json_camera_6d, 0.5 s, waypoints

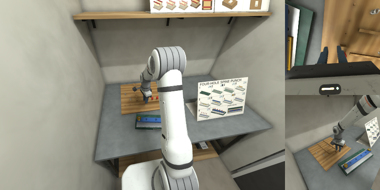R 25 46 849, 1 75 66, -42 -60 68, 26. Base. Camera 692, 0 -74 -67
{"arm": {"position": [0.025, 0.046, 0.849], "rotation": [-0.909, 0.280, -0.309, -0.417, -0.602, 0.681], "gripper": 0.026}, "base": [0.000, 0.000, 0.000]}

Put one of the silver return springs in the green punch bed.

{"arm": {"position": [-0.081, 0.009, 0.908], "rotation": [-0.444, 0.598, -0.668, -0.896, -0.295, 0.331], "gripper": 0.026}, "base": [0.000, 0.000, 0.000]}
